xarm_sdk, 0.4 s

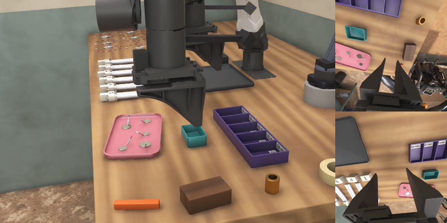R 269 -54 115, -3 -1 -100, -6 100 -1, 75. L 388 233 115, 2 0 -100, 2 100 0, 29. Camera 529 770 368, -16 -90 -40, -98 20 -5
right.set_servo_cartesian([268.9, -53.8, 115.1, -179.6, -1.6, -176.6])
right.set_gripper_position(850)
left.set_servo_cartesian([388.2, 232.8, 115.1, -179.9, 1.2, 178.9])
left.set_gripper_position(323)

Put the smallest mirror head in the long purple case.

right.set_servo_cartesian([269.4, -119.1, 116.1, -179.8, -1.5, -176.7])
left.set_servo_cartesian([422.6, 150.9, 103.1, -180.9, 5.6, 194.9])
left.set_gripper_position(324)
